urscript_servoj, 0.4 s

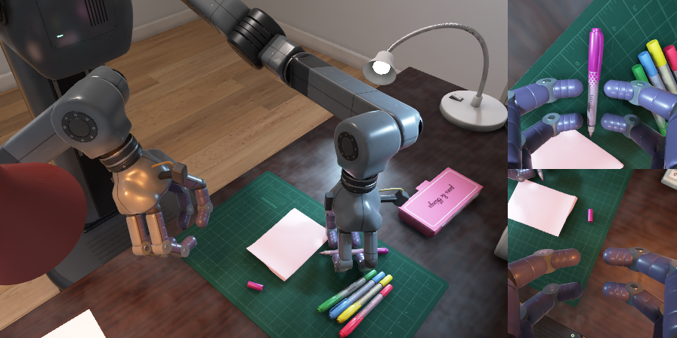R joints 26 28 -28 122 38 -99 109, 645 -123 110, 40 25 -88, 45 -89 -5, 24, tips 22 -22 156, 22 21 156, -22 21 156, -22 -21 156. L joints 63 10 -36 41 -141 90 -27, 812 112 0, 8 -7 -99, 75 -66 10, 22, tips 22 21 155, 22 -20 155, -22 -20 155, -22 21 155. Torso joints 523. Camera 1060 -365 693, -54 51 -67, 69 72 -1
servoj([0.4490, 0.4852, -0.4814, 2.1306, 0.6595, -1.7233, 1.8942]) # right
rq_move(215) # right
set_thumb([0.022, -0.022, 0.156]) # right
set_index([0.022, 0.021, 0.156]) # right
set_middle([-0.022, 0.021, 0.156]) # right
set_ring([-0.022, -0.021, 0.156]) # right
servoj([1.0924, 0.1830, -0.6228, 0.7118, -2.4620, 1.5755, -0.4769]) # left
rq_move(218) # left
set_thumb([0.022, 0.021, 0.155]) # left
set_index([0.022, -0.020, 0.155]) # left
set_middle([-0.022, -0.020, 0.155]) # left
set_ring([-0.022, 0.021, 0.155]) # left
set_torso([0.523])

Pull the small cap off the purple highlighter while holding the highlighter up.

servoj([0.4488, 0.4852, -0.4814, 2.1316, 0.6594, -1.7236, 1.8945]) # right
set_index([0.022, 0.022, 0.156]) # right
set_middle([-0.022, 0.022, 0.155]) # right
servoj([1.0861, 0.2079, -0.6266, 0.7799, -2.4510, 1.5996, -0.4543]) # left
rq_move(213) # left
set_thumb([0.022, 0.022, 0.155]) # left
set_index([0.022, -0.023, 0.156]) # left
set_middle([-0.022, -0.025, 0.156]) # left
